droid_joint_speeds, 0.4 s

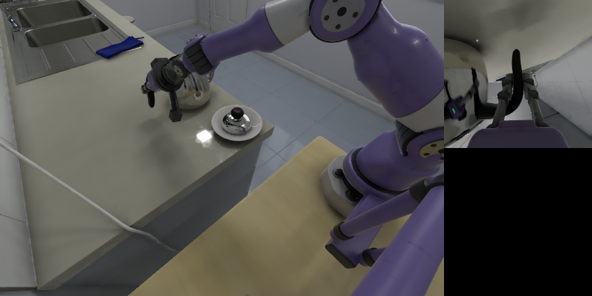R joints -29 49 74 12 4 29, 527 232 87, 78 19 -60, -2 96 29, 17. Camera 58 353 385, 47 -39 -79, -63 -77 0

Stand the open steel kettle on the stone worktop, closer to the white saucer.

[0.01, 0.01, 0.00, -0.03, -0.02, 0.03, 0.39]
